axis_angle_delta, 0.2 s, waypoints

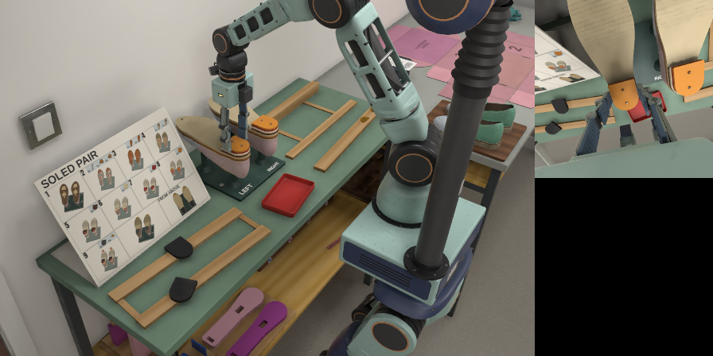R 514 14 174, 1 0 -100, 0 -100 0, 54. Base. Camera -278 934 1006, 47 -63 -62, -80 -60 0

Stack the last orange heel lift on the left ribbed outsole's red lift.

position: 0.0 0.0 -0.1; rotation: 0.14 -0.97 0.18 0.1; gripper: 4.7
